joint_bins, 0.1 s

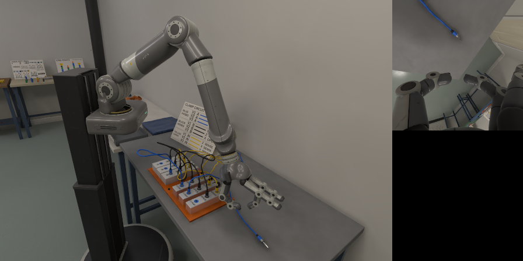R joints 12 49 -18 106 -10 0 14, 616 -336 1045, 32 -37 -87, 83 -33 45, 24, tips 0 -25 158, 30 125 157, 0 23 160, -30 125 157. Torso joints 997. Base. Camera 451 -955 1619, -2 91 -41, 100 4 3

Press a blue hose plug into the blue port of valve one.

135 135 138 111 112 152 105 42 128 128 128 128 128 128 128 128 128 128 128 128 128 128 128 128
